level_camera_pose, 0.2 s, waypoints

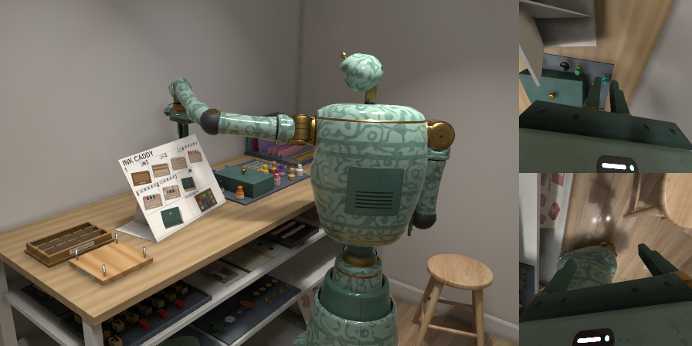R 625 917 1896, 0 100 0, 100 0 -6, 110. L -306 504 1899, 3 100 3, -73 0 68, 17. Base. Camera 1573, 1 32 95, 100 -2 0
R656729724500600500600500494110 L424626725503600503427500568017 B500500500

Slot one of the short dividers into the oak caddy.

L430630732
